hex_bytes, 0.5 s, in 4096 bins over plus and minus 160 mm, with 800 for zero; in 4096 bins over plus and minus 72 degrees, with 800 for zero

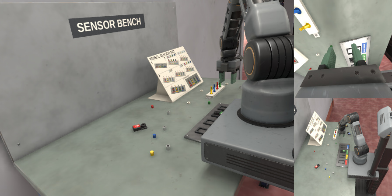R 376 309 964, -1 100 0, 71 0 -70, 46. Base. Camera 435, -4 34 94, 99 13 0

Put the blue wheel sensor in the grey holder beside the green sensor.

C93A2A9658048055BA837800800800
